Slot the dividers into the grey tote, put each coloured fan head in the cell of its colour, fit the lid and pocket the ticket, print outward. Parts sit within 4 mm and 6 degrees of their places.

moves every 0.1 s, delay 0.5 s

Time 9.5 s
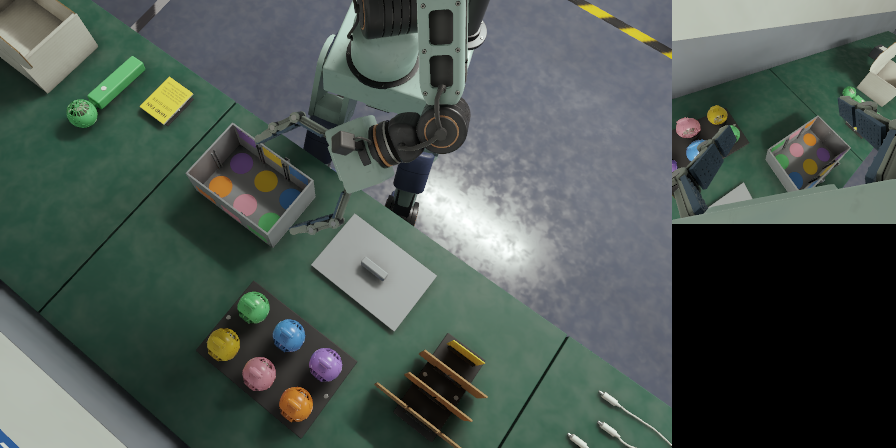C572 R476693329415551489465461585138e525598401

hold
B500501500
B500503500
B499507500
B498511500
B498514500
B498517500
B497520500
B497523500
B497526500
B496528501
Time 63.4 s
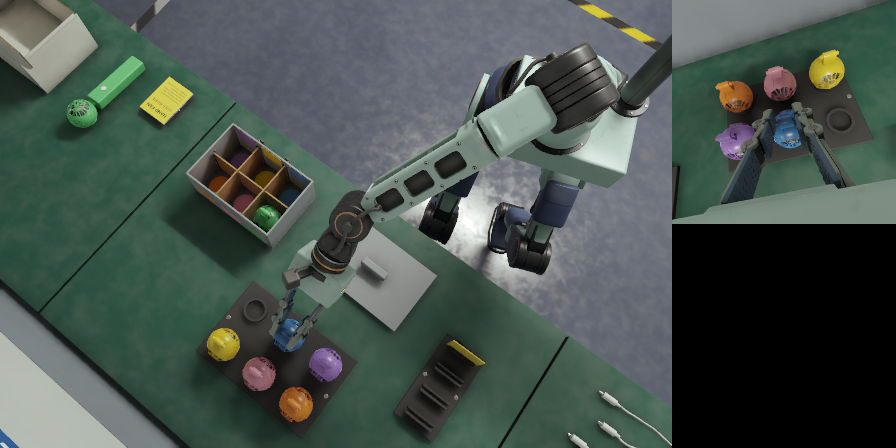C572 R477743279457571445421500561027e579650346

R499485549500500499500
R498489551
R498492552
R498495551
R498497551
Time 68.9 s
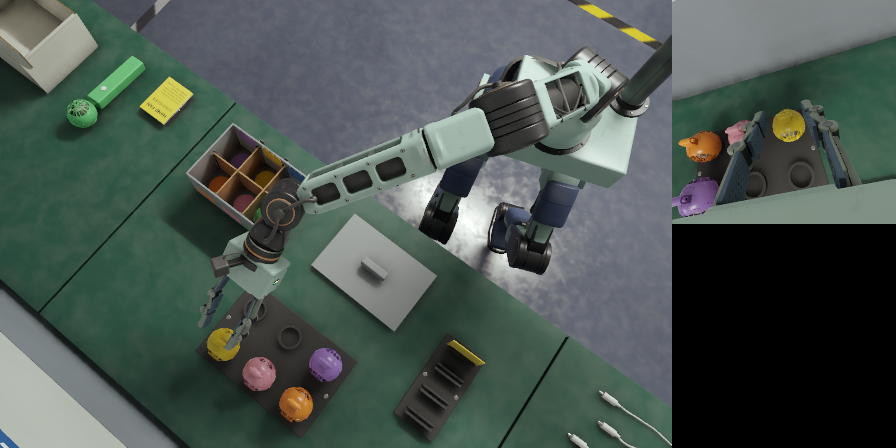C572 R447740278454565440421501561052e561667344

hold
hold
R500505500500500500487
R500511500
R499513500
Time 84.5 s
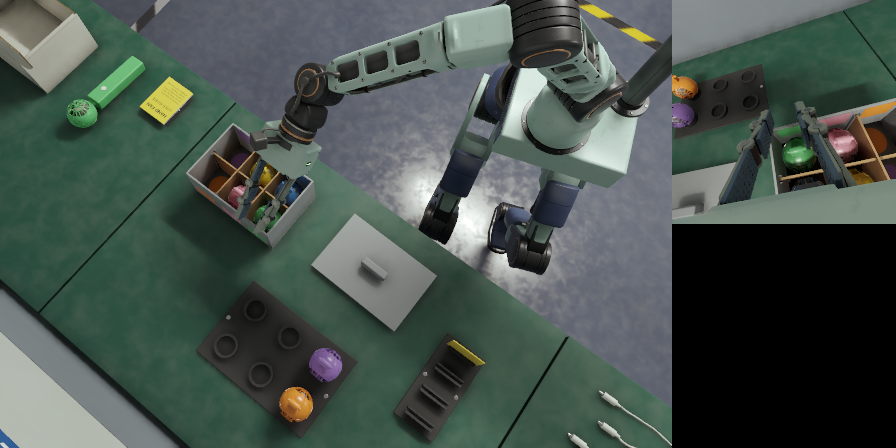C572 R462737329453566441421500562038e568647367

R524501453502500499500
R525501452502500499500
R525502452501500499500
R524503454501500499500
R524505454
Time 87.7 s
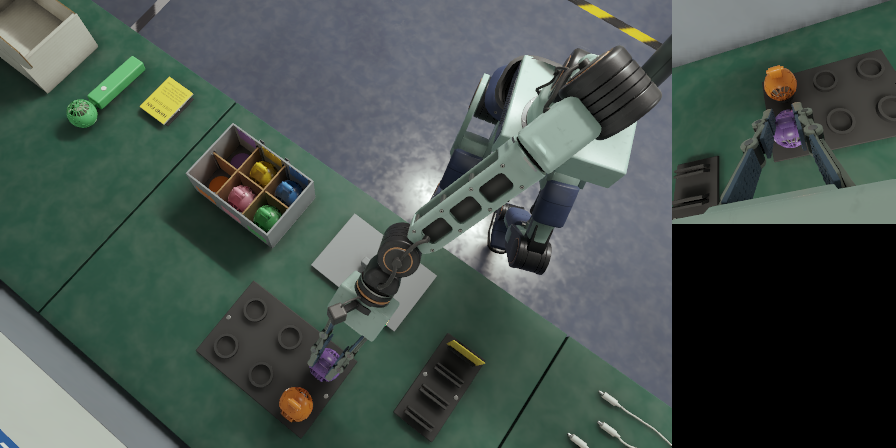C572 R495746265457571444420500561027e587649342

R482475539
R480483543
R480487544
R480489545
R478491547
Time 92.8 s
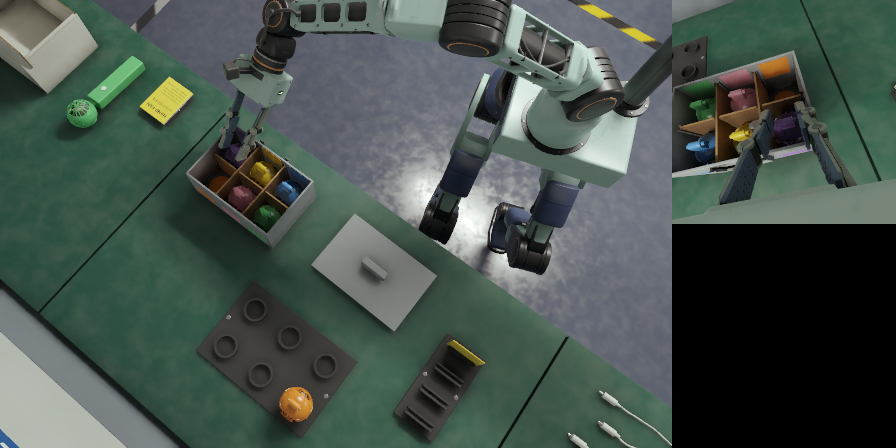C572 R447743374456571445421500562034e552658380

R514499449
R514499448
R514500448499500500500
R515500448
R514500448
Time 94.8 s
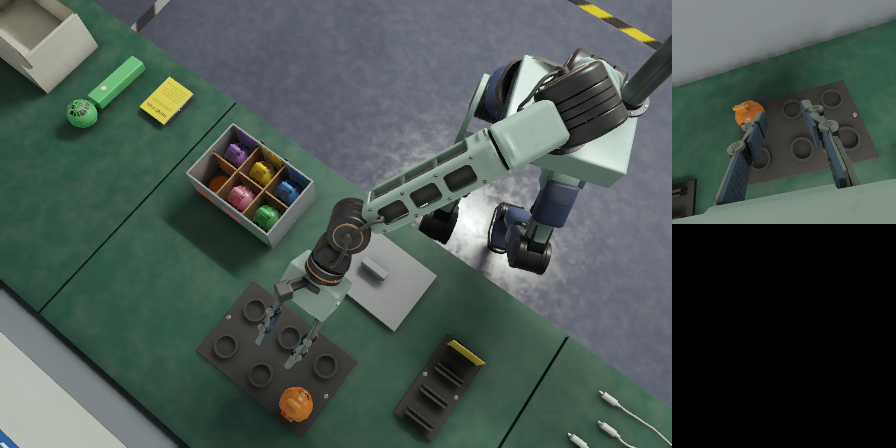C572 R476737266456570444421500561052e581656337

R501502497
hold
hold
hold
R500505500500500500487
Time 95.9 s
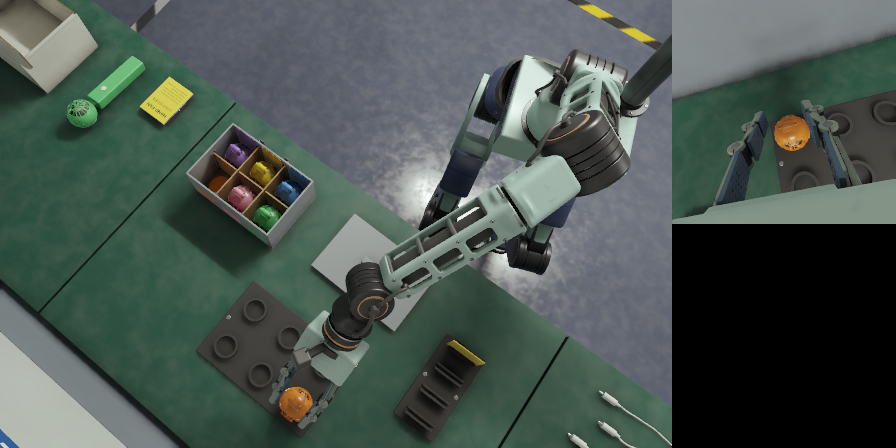C572 R481743247456569443421500561049e583664328

R500500499500500500484
hold
R500500500
hold
hold
hold
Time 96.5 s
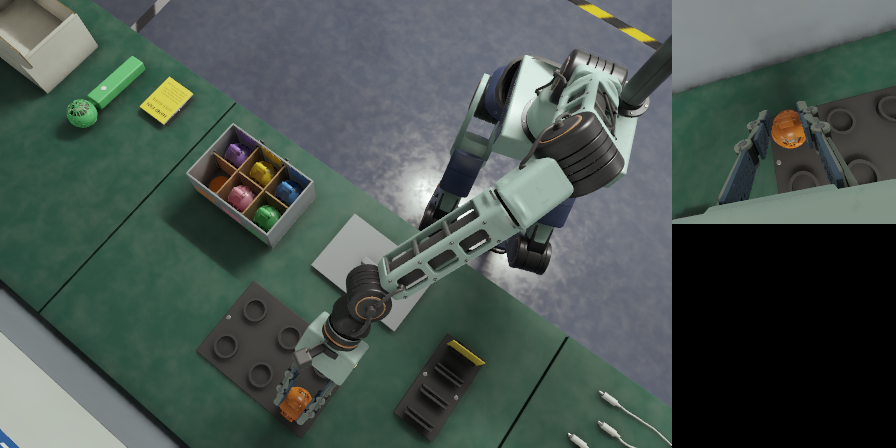C572 R481746247456569443421500561039e582664328

R500498500500500500495
R500488500
R499476501
R496466510
R492463521
R487467533
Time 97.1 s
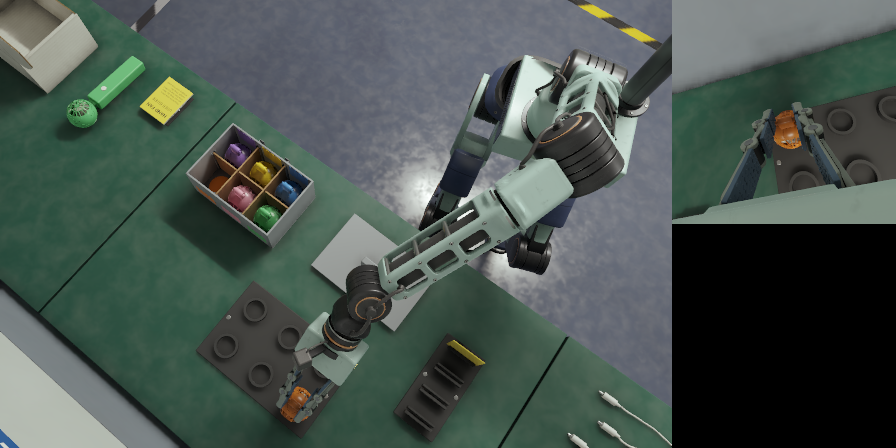C572 R481746247456569443421500561027e582664328

R482475542
R481483545
R481486547
R481489547
R480492548
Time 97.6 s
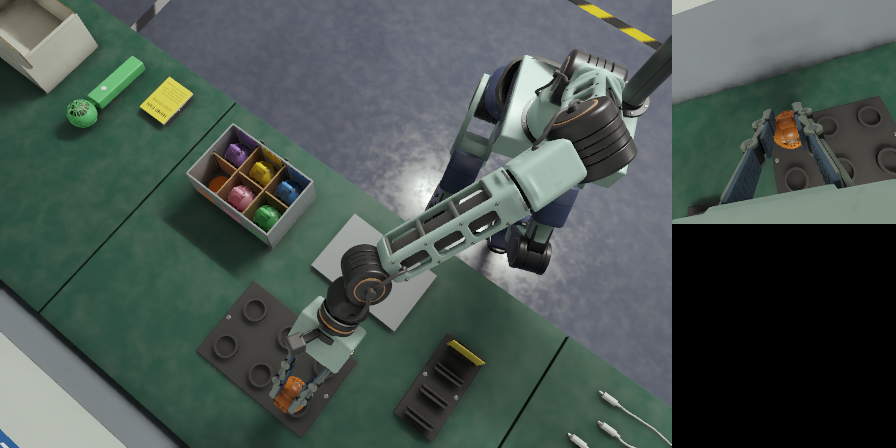C572 R479731253456569443421500561027e584659331

R480494547
R480495548
R480495548
R480496549
R481497549
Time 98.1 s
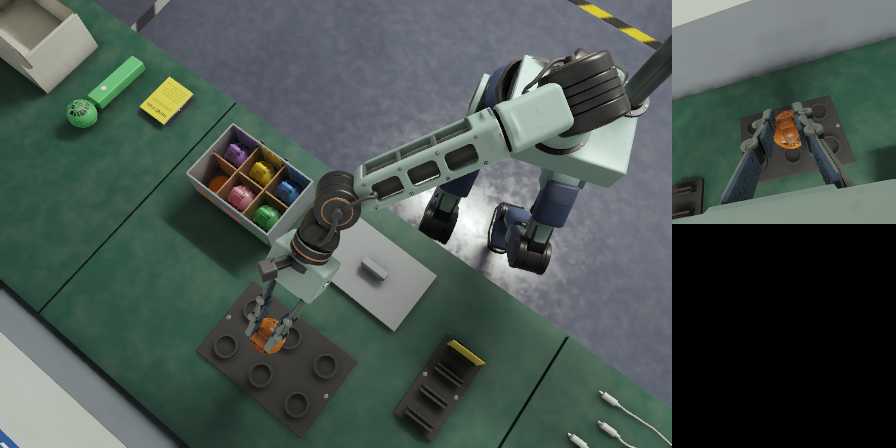C572 R468722281456569443421500561027e579650346

R480498549
R480498548500501500500
R480499548
R480499549
R480500549
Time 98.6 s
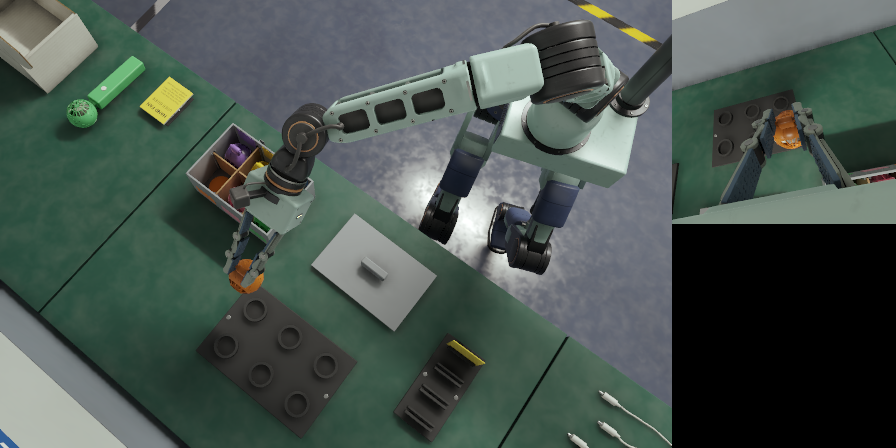C572 R458720305456569443421500561027e573649354

R480501548
R480501549
R481502548
R482503544
R486504533
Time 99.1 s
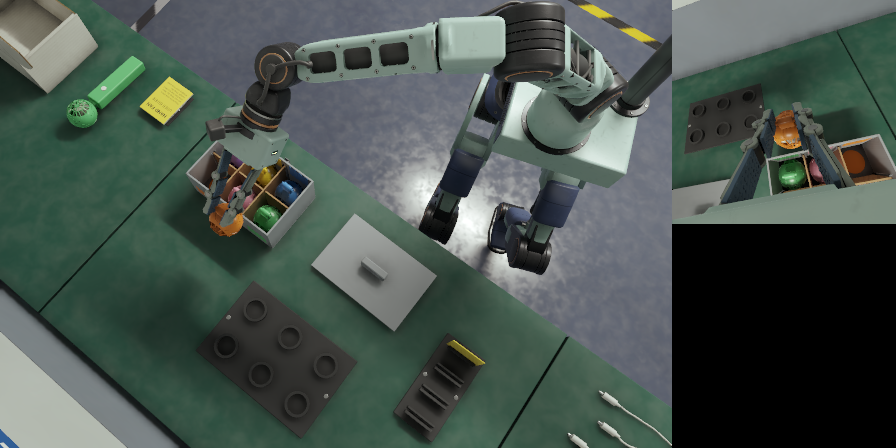C572 R447720334456570443421500561027e562652365

R491504520
R496503509
R499501503
hold
hold
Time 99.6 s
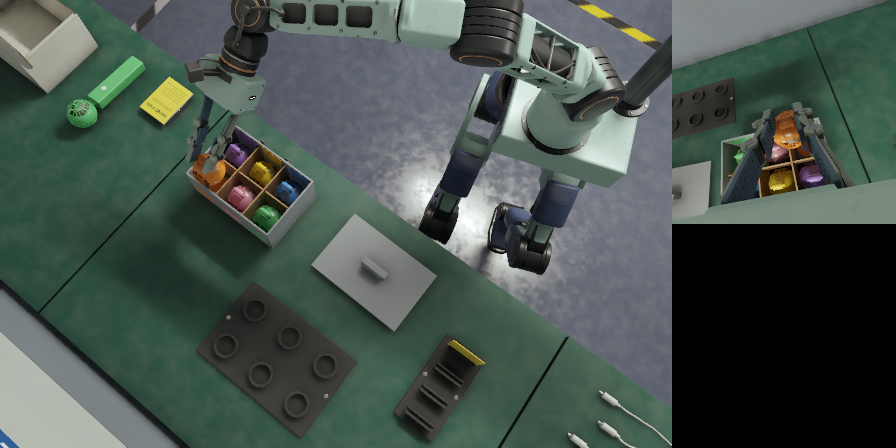C572 R437721358456570443421500561027e551659376

R501509499
R503519499500500501500
R502526499
R501528500
R500530500
R500531500
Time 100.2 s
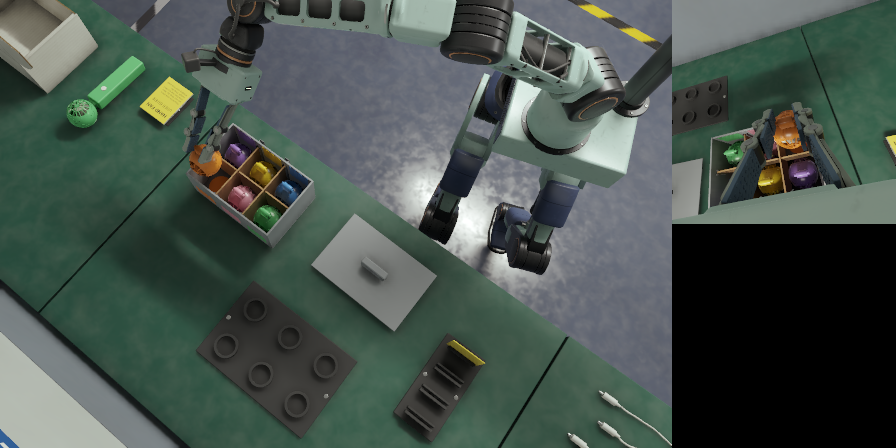C572 R436722361456570443421500561027e550660377

R500529500
R500526500
R500518500
R500512501
R500505501
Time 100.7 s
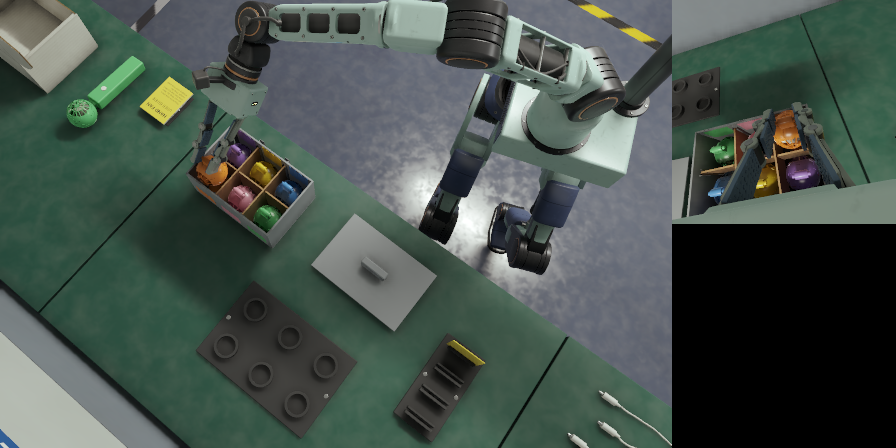C572 R437735360455569443421499561027e549662376

R500502500
hold
hold
R500500500500500500510
R500499500500500500507
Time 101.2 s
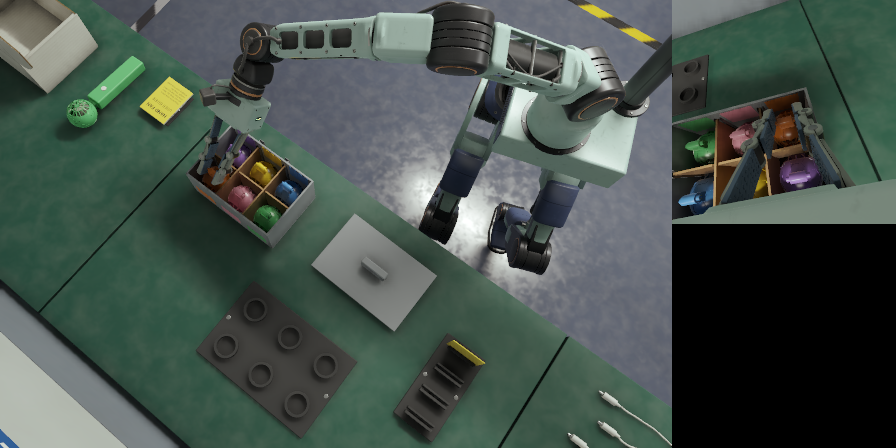C572 R436747360455569443421499561027e546666376

hold
hold
R500492500
R500477500
R510470494499500501500
R528476484497500503500
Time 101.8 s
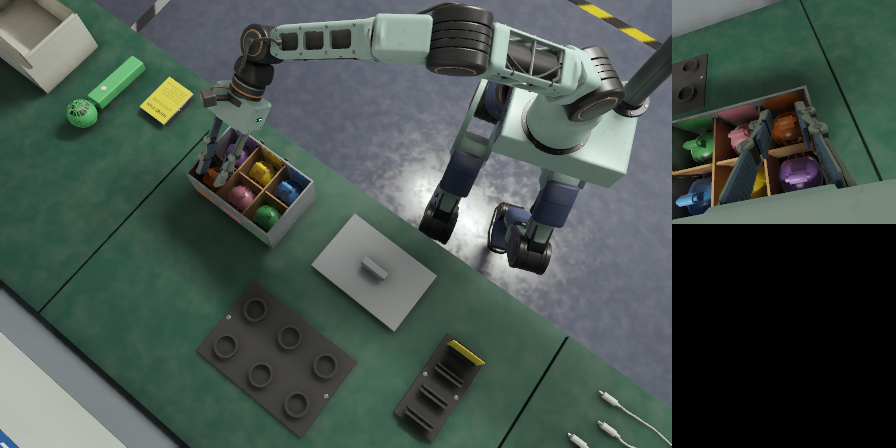C572 R436747360455569443421499561034e545667376

R542486475495500504500
R547495473495500504500
R549500472495500503540
R549501473496500502540
R549501473497500501540
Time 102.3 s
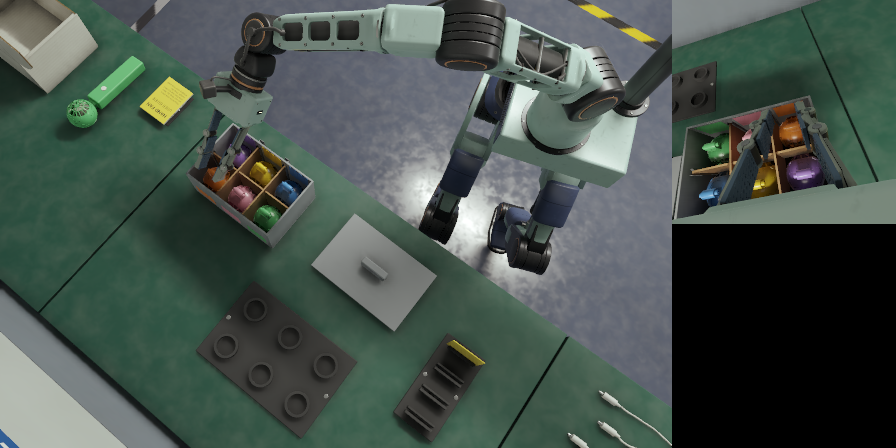C572 R440738358454568443421499561034e549662375

R549502472498499501539
R549503472499499500500
R548504473500500499500
R549505472501500498500
R548507473502500498500
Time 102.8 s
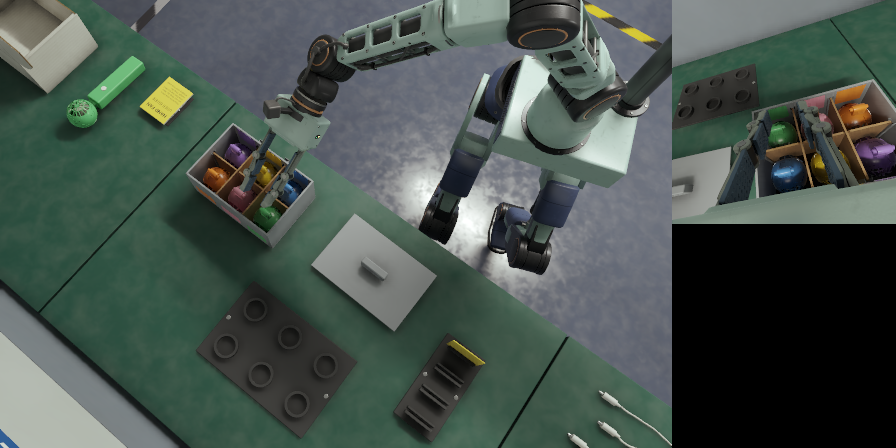C572 R465736344449559437422499562047e568645373

R549509473503500497500
R547512474503500496500
R545516475504500496500
R542522476505500496500
R533524482504500496500
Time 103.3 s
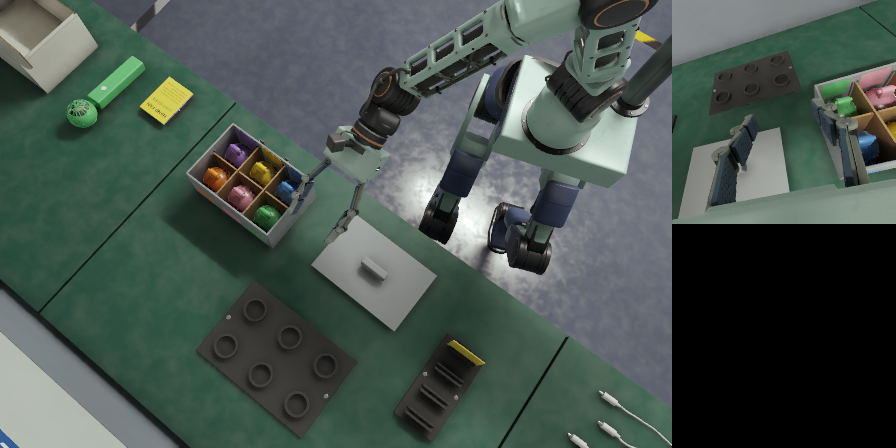C572 R495739327449559438422499563080e590634375

R518523490503500497500
R508517496502500498500
R503508498
hold
hold
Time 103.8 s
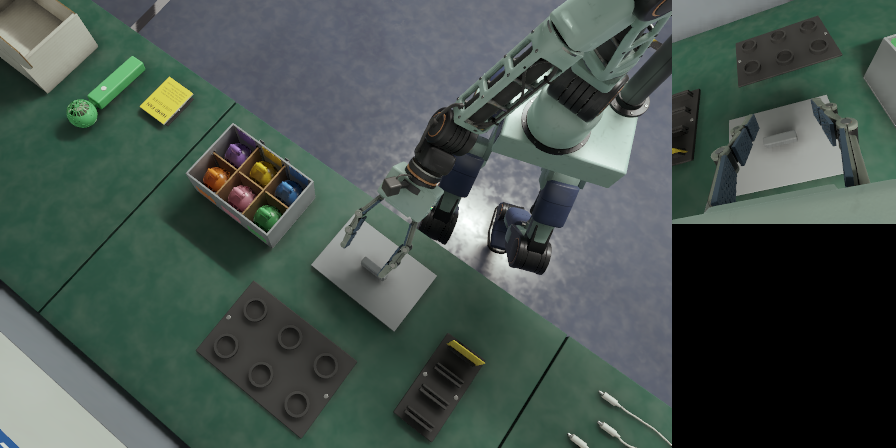C572 R516747315452566442423499564080e599631375

hold
R499500500
hold
R499500500
hold
hold
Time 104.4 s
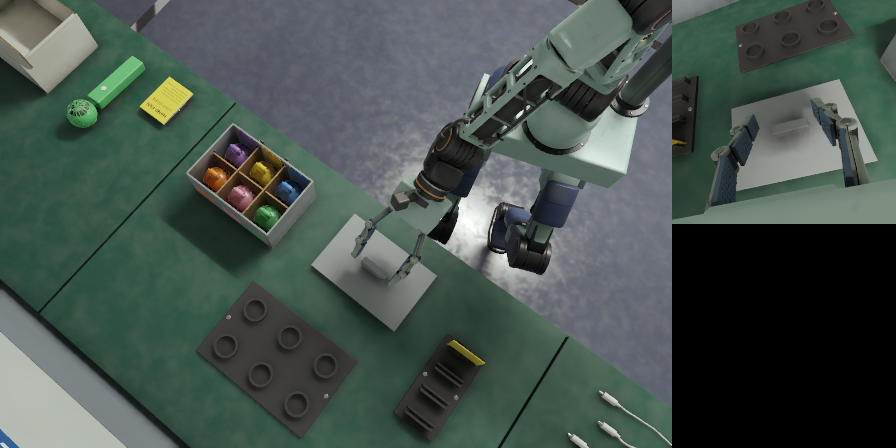C572 R520753313453569444423500564080e598632371

hold
R500506500500500499490
R500512501
R500515501
R501514500500499500500
R500513500
R500512501
hold
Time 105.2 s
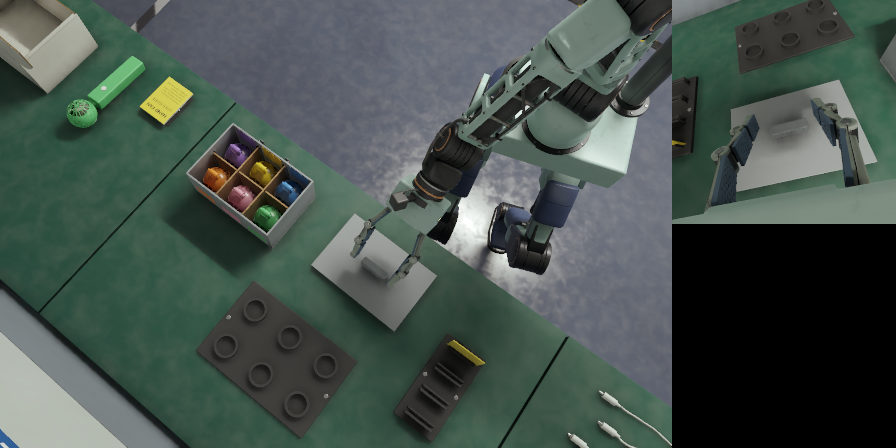C572 R519755313454569444423500564075e596633369

hold
hold
R500500500500500500480
hold
hold
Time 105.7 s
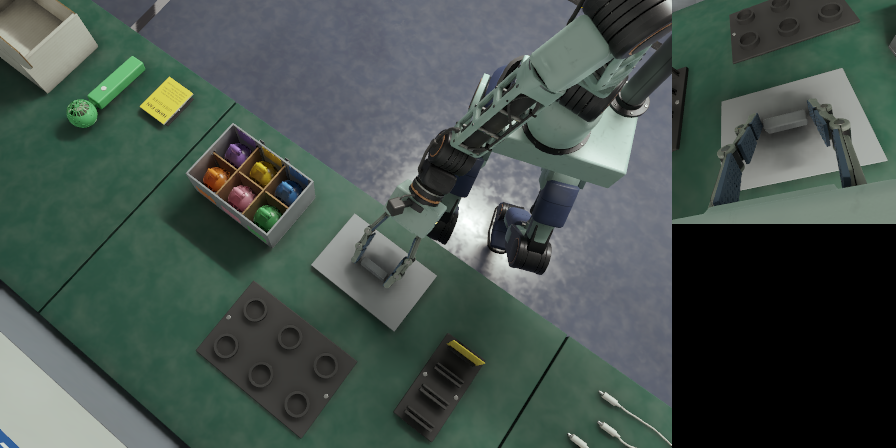C572 R520762313455569444422501563070e592636363

hold
hold
hold
R500494500
R500483500
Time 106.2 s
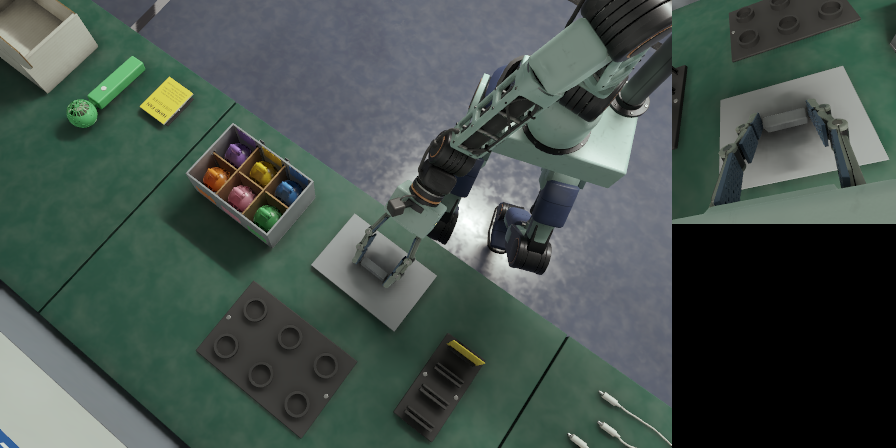C572 R520762313455569444422500563060e592636363

R497469501499500501500
R493456504496499504500
R485452509493499505500
R475457516493500505500
R465465521494499504500
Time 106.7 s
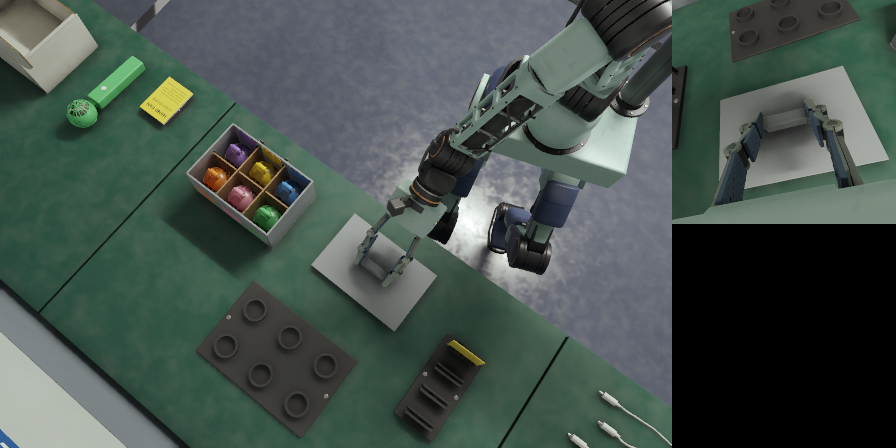C572 R520761313455569444422500563059e592636364

R460475525496499503500
R457483527
R456489528
R454493530502500499500
R454497530504500498500
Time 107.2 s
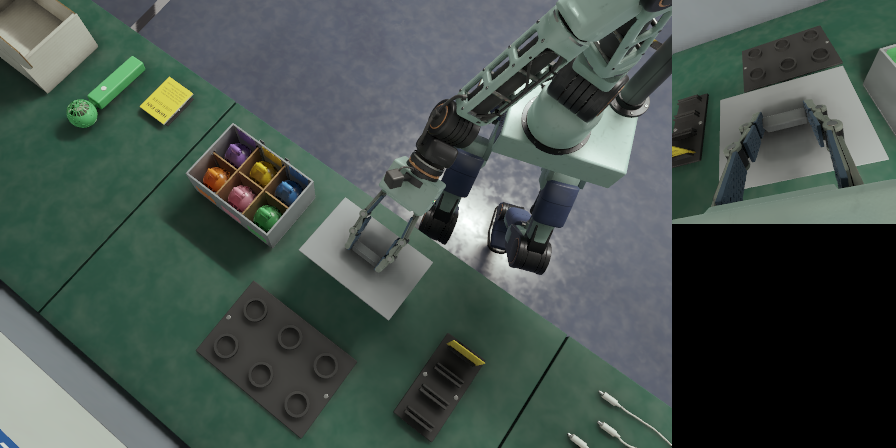C572 R511737319451561438422500562059e601630380

R455500529505500497500
R456503529506501496500
R464507524505501497500
R476509515504500498500
R488508508
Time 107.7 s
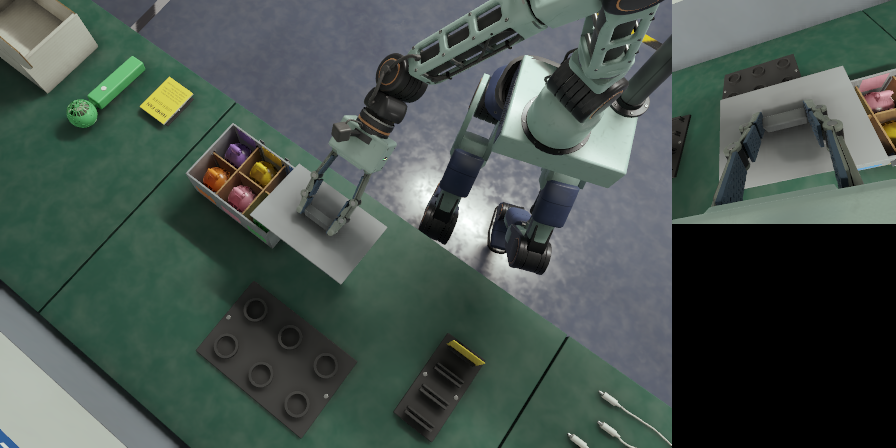C572 R488730334452560437421501561059e588634377

R496504503501501500500
hold
hold
R500500500
R496500503
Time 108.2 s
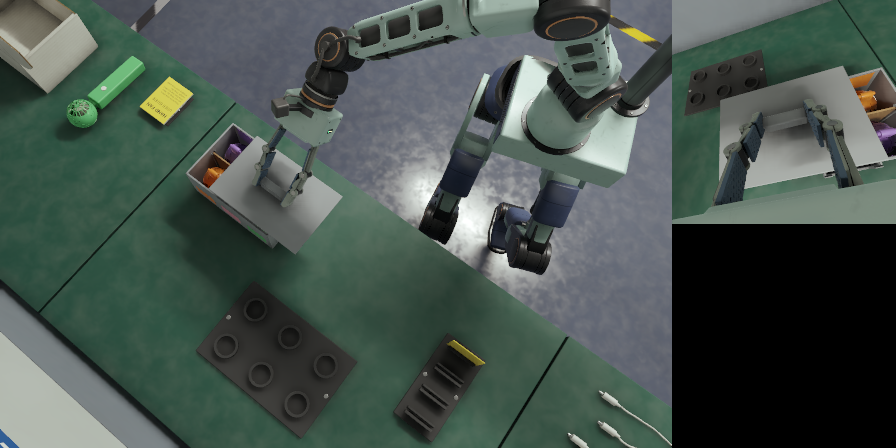C572 R469733346456569442421500561059e574641373

R488501509
R481502515
R477503518
R478503518
R481502516
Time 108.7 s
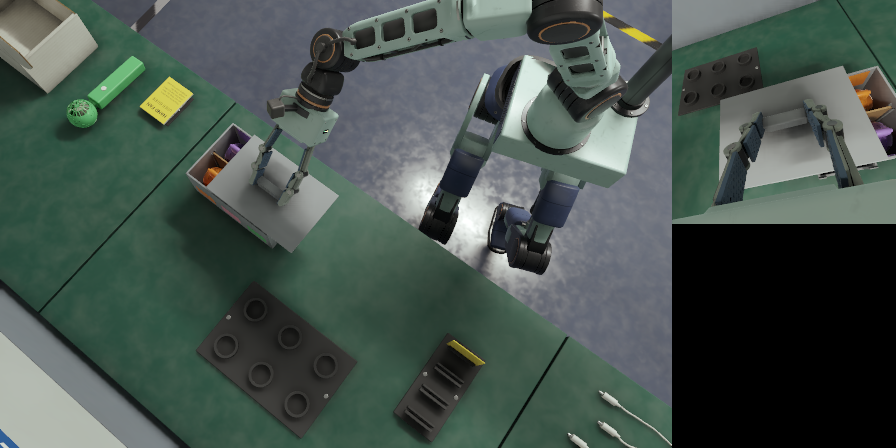C572 R469734347456569443421500561059e573642373

R488502510
R495504504
R499506500
R500507500
R500506500
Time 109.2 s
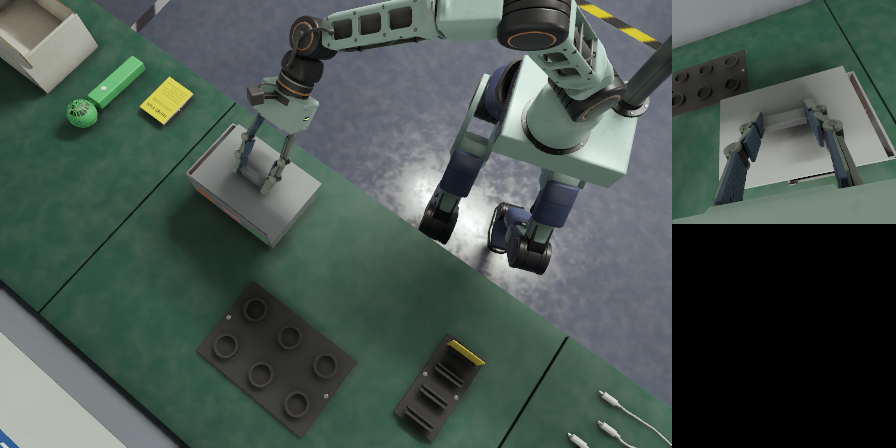C572 R459735354456569443421500561059e565647374

R501506500
R501505500
hold
hold
R500502500500500499517
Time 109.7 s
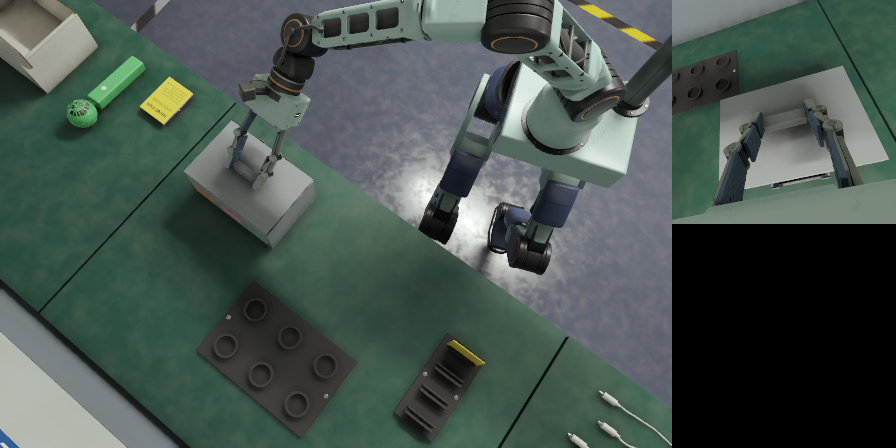C572 R456738357455569443421500562059e561650374

hold
hold
hold
R500497500
R500486500
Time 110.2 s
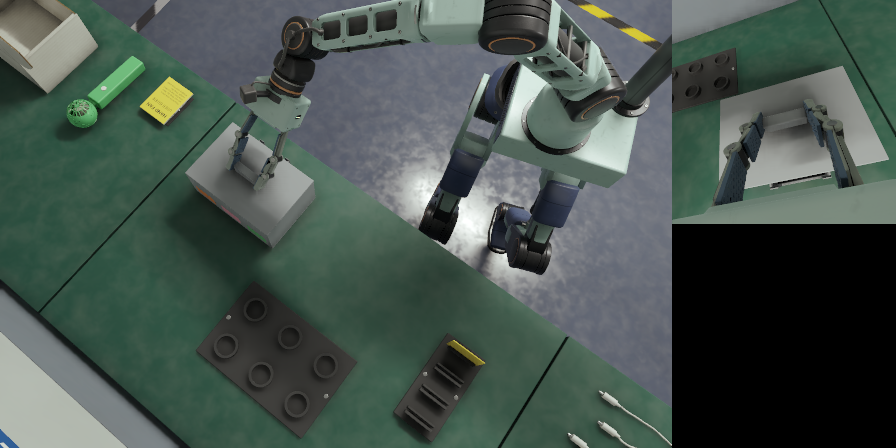C572 R456740357456569443421500561061e561650374

R501475499501499501500
R507477494505495501500
R513486489510490501500
R517494485513487501500
R519497485513487501460
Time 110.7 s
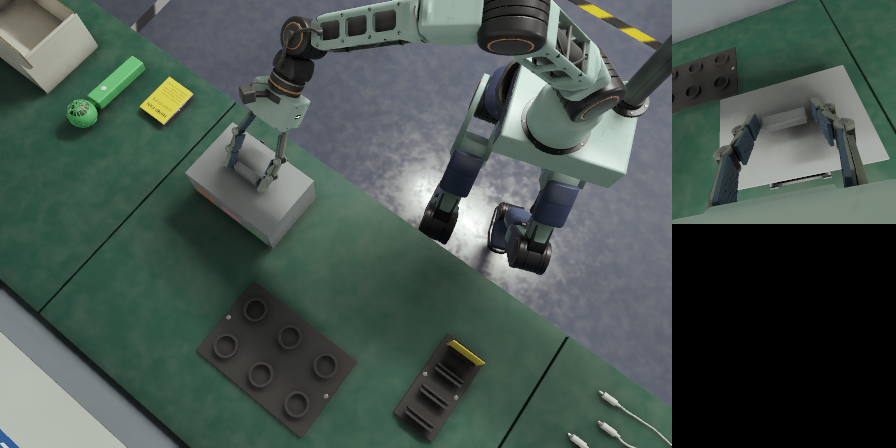C572 R456739357456569443421501561076e561650374

R520498484513487501460
R520499484513487500460
R521500484513487500464
R521500483513487499500
R522500483513487499500
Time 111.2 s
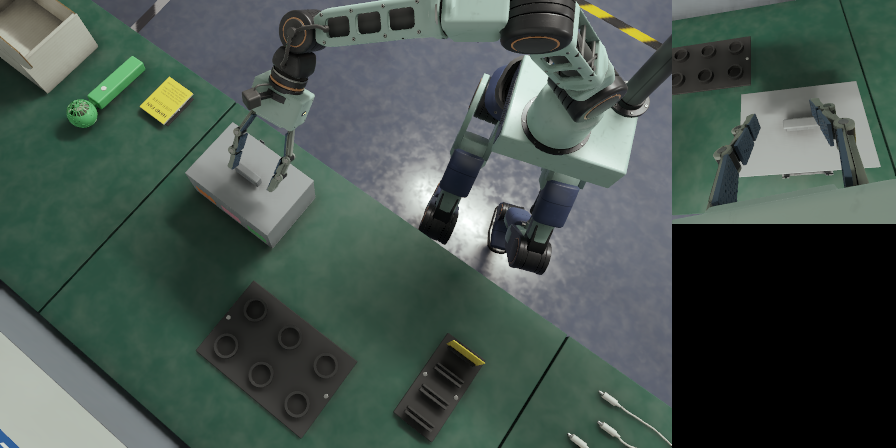C572 R463731351464578449412490546074e568645371

R522501482513487499500
R523501482513487499500
R523500482513487499500
R523500481512488498500
R525500479512487498500
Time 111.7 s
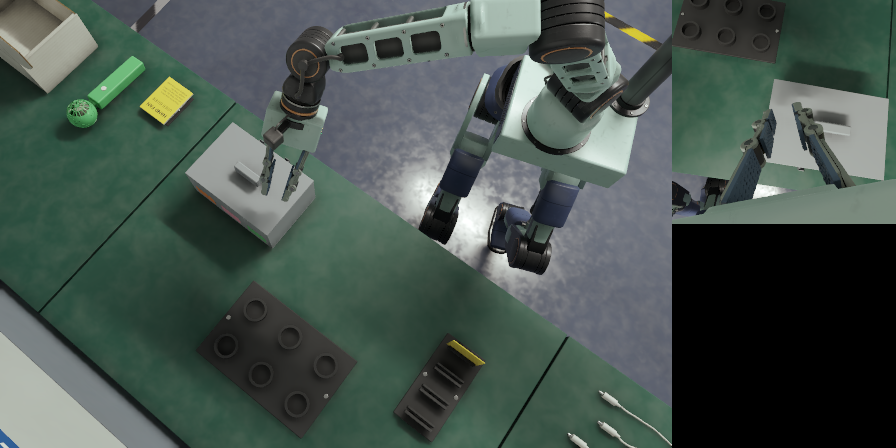C572 R473730343474588460404482523028e574643366

R526501479512487498500
R528501479512487498500e514503480
R529501478512487497500e516507473
R531501474512487497500e518510469
R532501473512487497500e520513466
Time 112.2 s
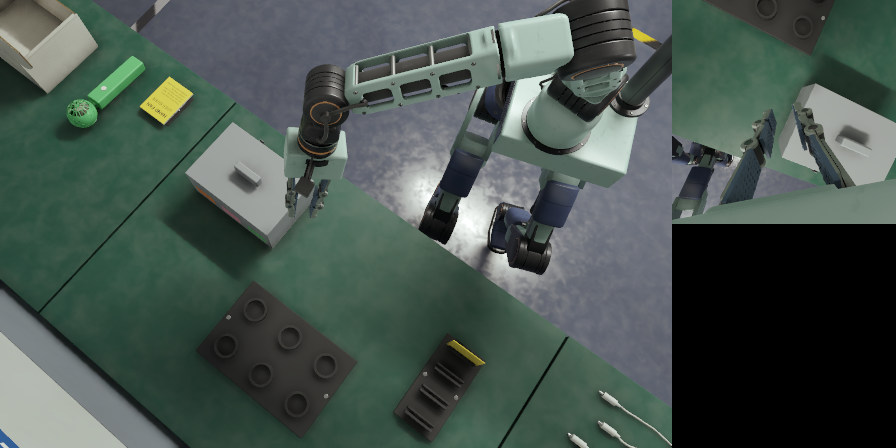C572 R487731332484597479402482492028e582642357

R534502472511486496500e523516464
R537502470510485496500e526518465
R539503468509485496500e529520466
R540503467508486496500e527517474
R541504466506487496500e524510484
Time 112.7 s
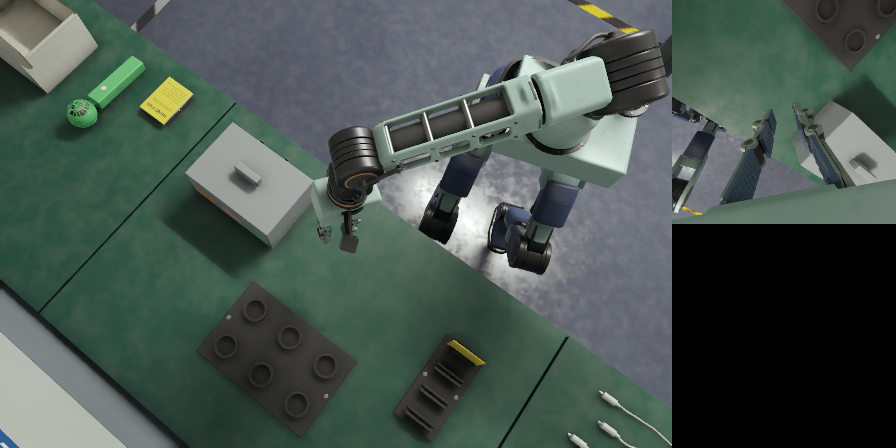C572 R503731319491600498407491465028e592646343

R541504467503488497500e522505491
R541505466501489497500e525508490
R540506466500490497500e524508491
R540507467498491497500e521503496
R541509466496491497500
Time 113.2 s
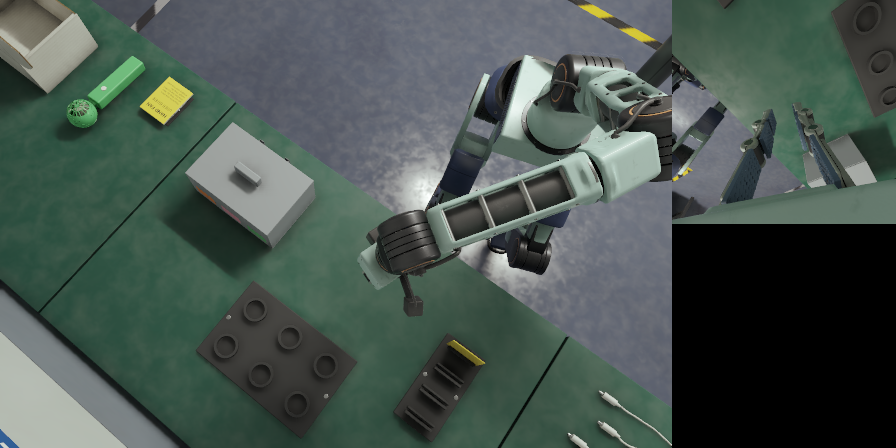C572 R522732303496599512418504443028e604653329

R539511467495492498500
R538516468494494499500
R534519472493495499500
R524520480494496498500
R511517490496498499500
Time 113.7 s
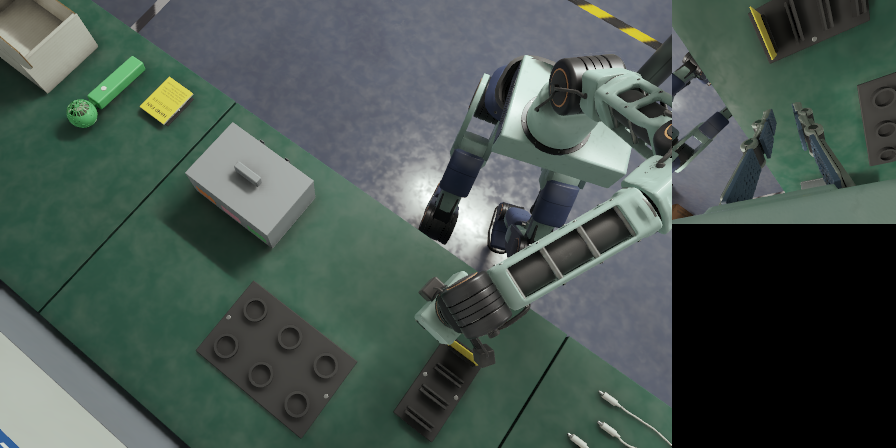C572 R546736283498599511433507427028e620657325

R504510497
R501503500
hold
hold
R500507500499500500484
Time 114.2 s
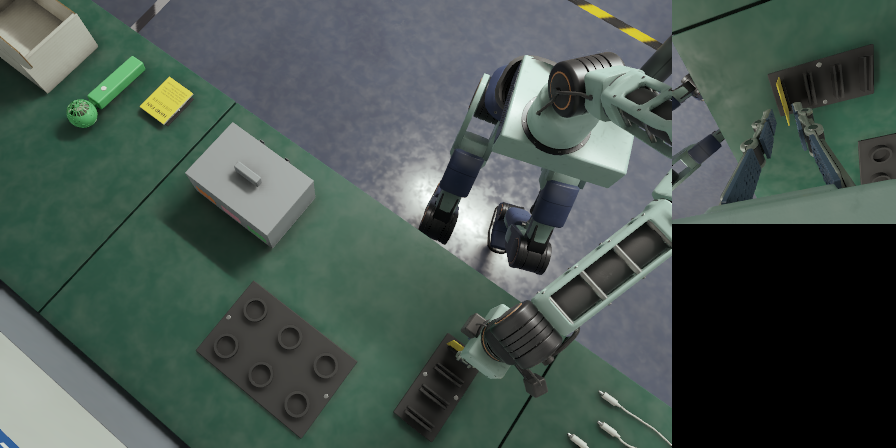C572 R561745270500600502439501421028e626656325

R500513500
R500515500500500499500
R500513500
R500508500
hold
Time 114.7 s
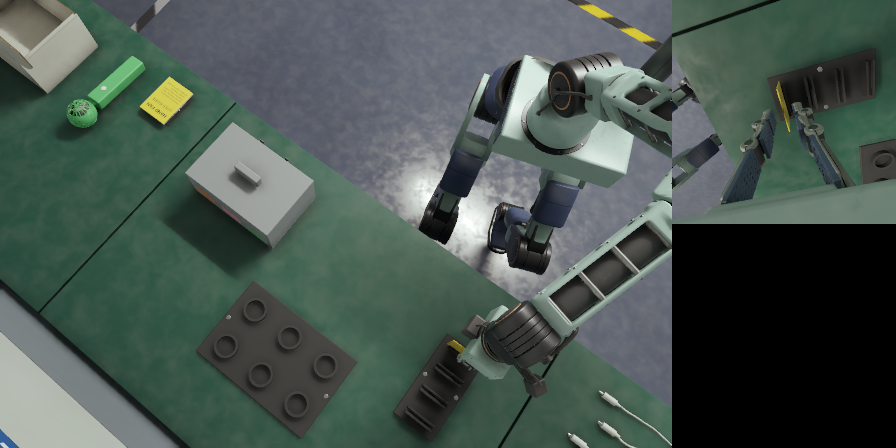C572 R562747270499600500439499421028e627657325

hold
R500500500500500500488
hold
hold
hold
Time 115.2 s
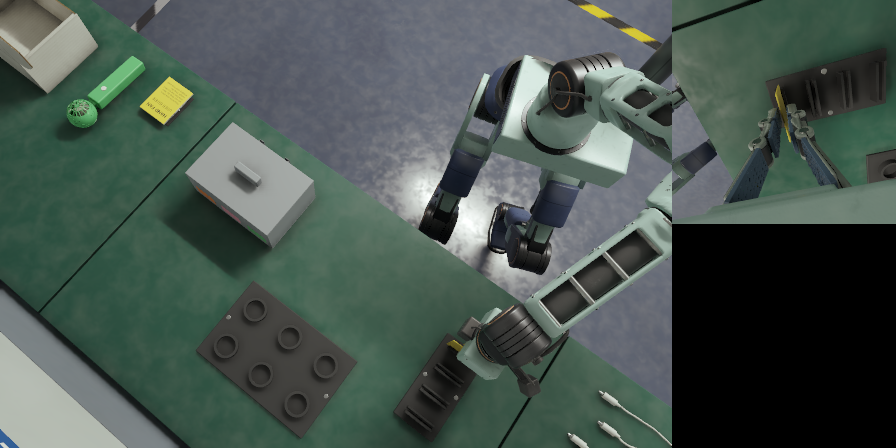C572 R562753270500600500439500421012e626658324

hold
hold
R500498500
R500487500
R498473501
R491463509
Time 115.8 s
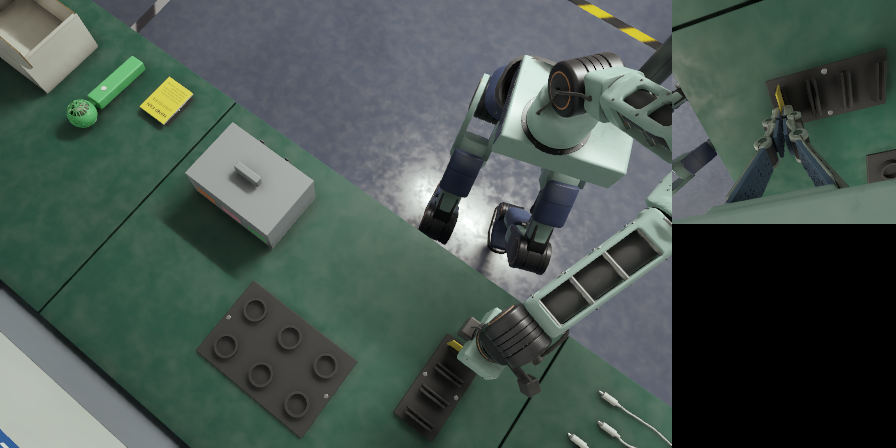C572 R562753270500600500439500420001e626658324

R483461518
R474467527e489486513
R468475534e487489511
R465483537
R464487537
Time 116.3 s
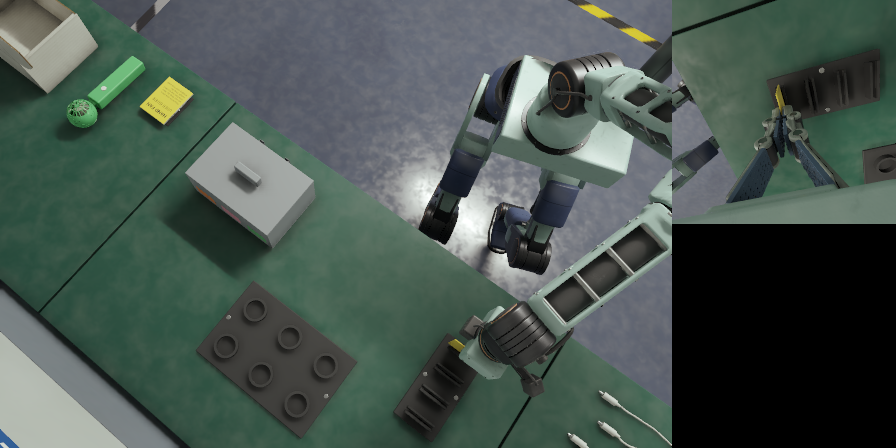C572 R561747270500600500439500421001e626656326

R463490538
R463492539
R463493539
R464494539
R464495538
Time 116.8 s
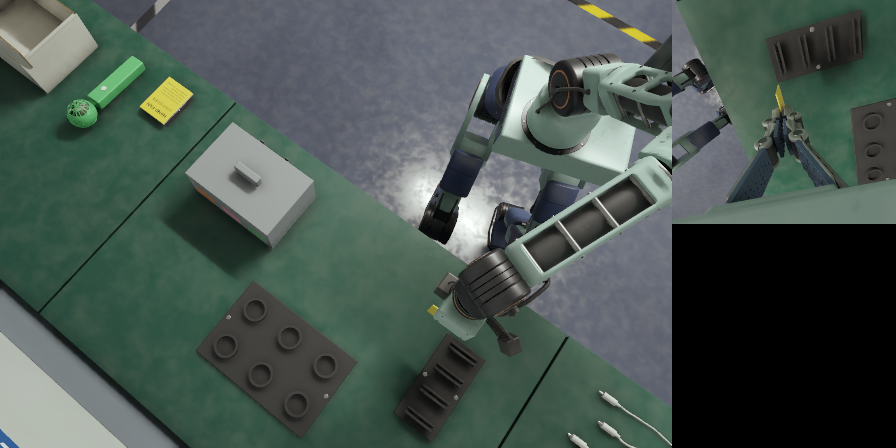C572 R545731287500600499439500421001e618648334

R463496538e476502503
R462497539e474504502
R463498539e472505503
R463498539
R463499539500501500500
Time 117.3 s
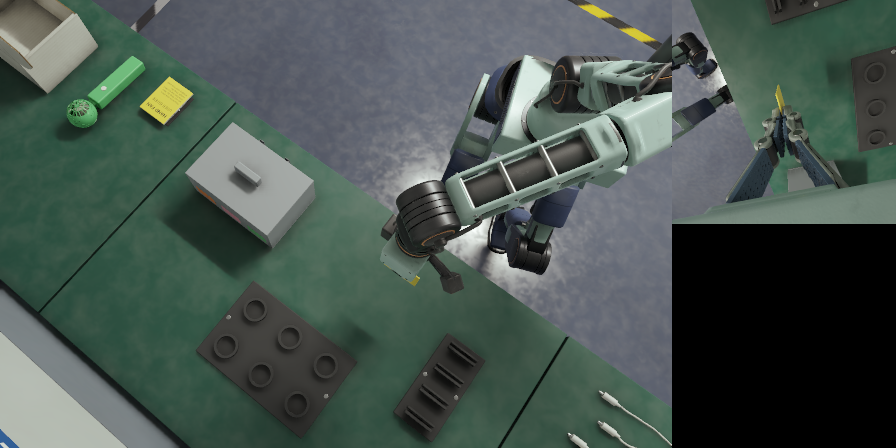C572 R527727307501600499439500421001e608646338

R463499539
R463499539
R463500539
R463500539
R462501540
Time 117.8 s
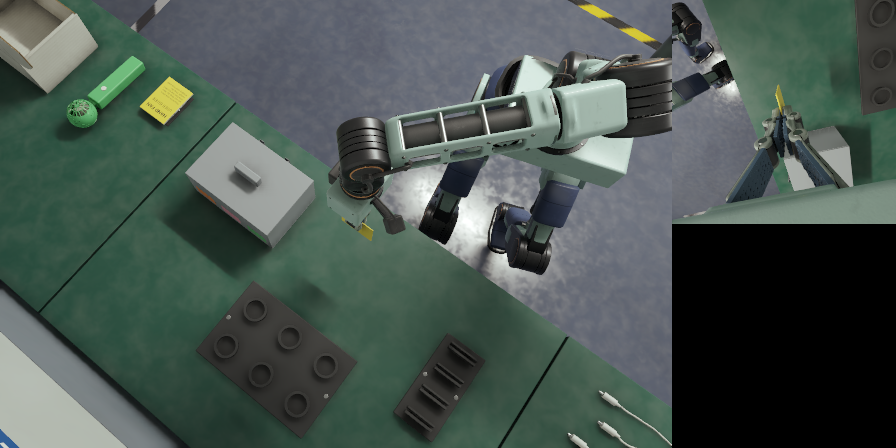C572 R507725328501600500439500420001e593648340

R463501538
R464502537
R467503535
R474504527
R483505517
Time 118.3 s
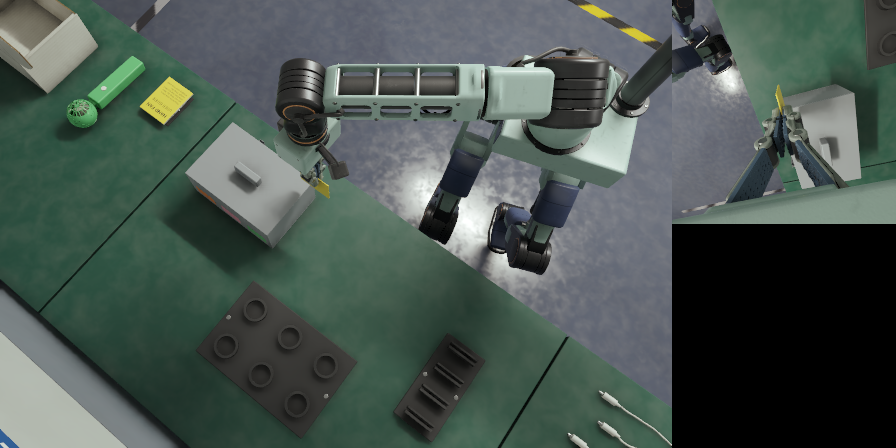C572 R485725352501600500439500421001e570655348

R492503509
hold
hold
hold
hold
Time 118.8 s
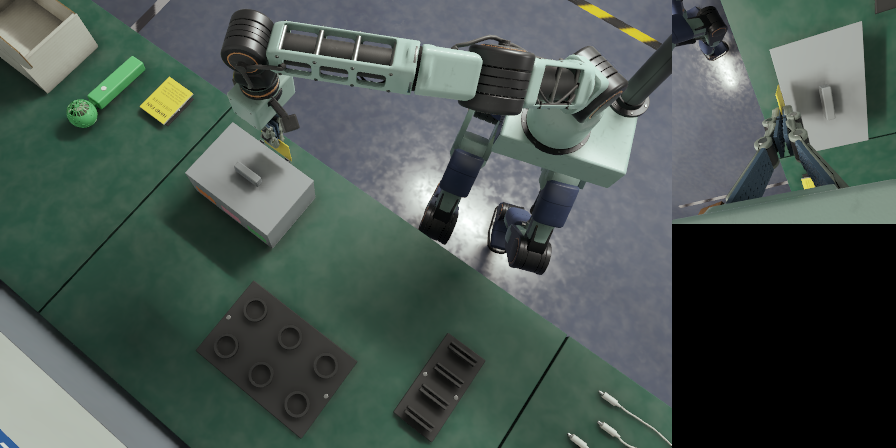C572 R468726369501600500439500421001e553664359

hold
hold
hold
hold
R500501500
R500503500
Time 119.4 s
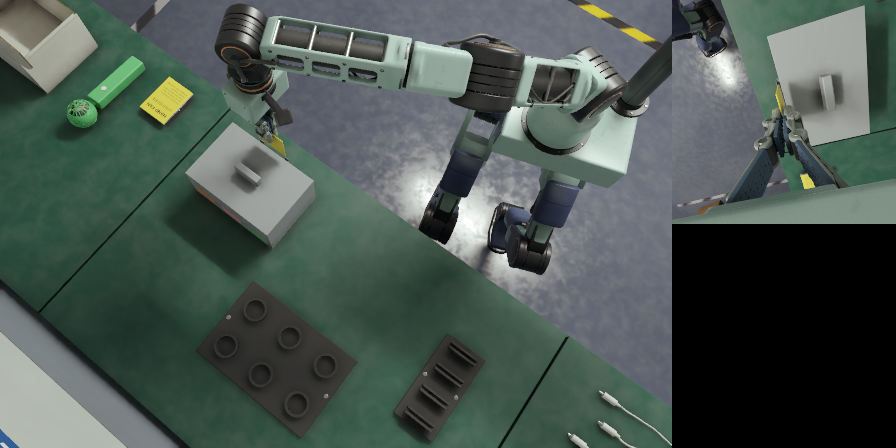C572 R467727371500600500439500421001e553664359

R500505500
R500506500
R500506500
R500505500
R500505500
R500505500
R500505500
R500505500
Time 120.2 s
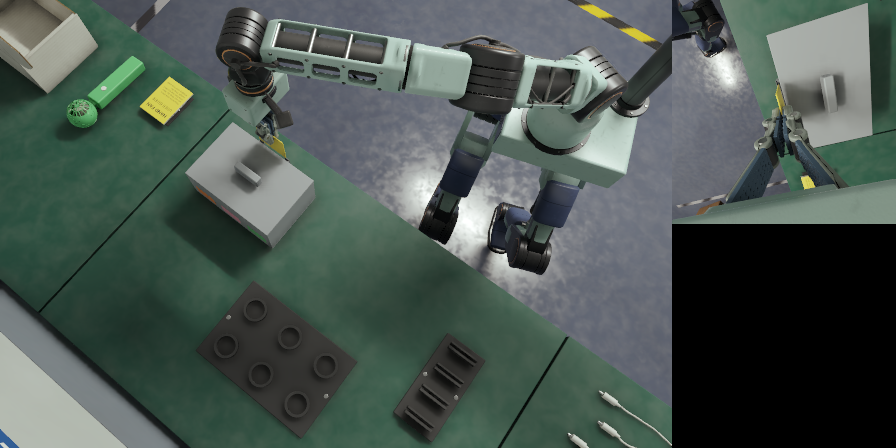C572 R467729371500600500439500421001e553664358

R500505500
R500506500
R500506500
R500506500
R500505500
